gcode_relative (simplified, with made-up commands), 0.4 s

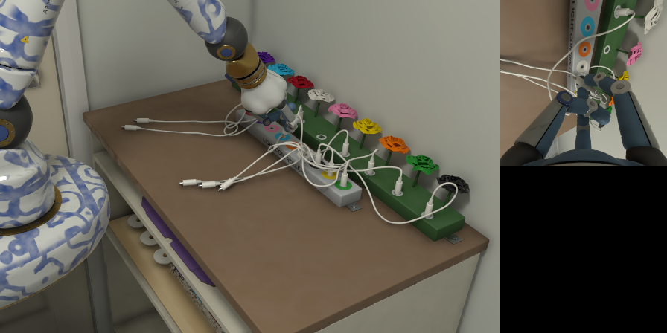R 587 -37 962, 56 0 -83, 77 -37 52, 17, tips 0 28 101, 15 1 145, -6 2 142. Base. Camera -67 -922 1585, 45 70 -55, 85 -52 4

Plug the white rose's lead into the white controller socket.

G91 G1 X36.1 Y-2.6 Z-26.8 A-6.0 B-12.5 C0.9 S14.6
